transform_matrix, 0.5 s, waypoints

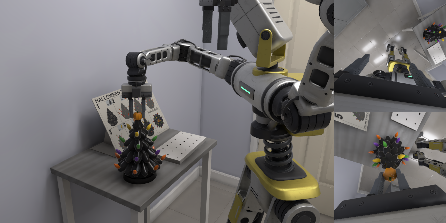R 440 -237 265, 1 10 -99, -99 11 0, 32. L 280 195 591, 0 0 -100, 0 -100 0, 110. Base. Camera 480 864 669, -13 -93 -34, -99 14 0
right matrix: -0.107 -0.994 0.015 0.440 -0.989 0.108 0.104 -0.237 -0.105 -0.003 -0.994 0.265; gripper: 0.032
left matrix: 1.000 0.000 0.001 0.280 0.000 -1.000 0.000 0.195 0.001 0.000 -1.000 0.591; gripper: 0.110
base: 0.000 0.000 0.000

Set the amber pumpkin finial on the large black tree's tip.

right matrix: -0.107 -0.994 0.013 0.440 -0.989 0.108 0.105 -0.237 -0.106 -0.002 -0.994 0.269; gripper: 0.049
left matrix: 1.000 0.000 0.000 0.280 0.000 -1.000 0.000 0.195 0.000 0.000 -1.000 0.591
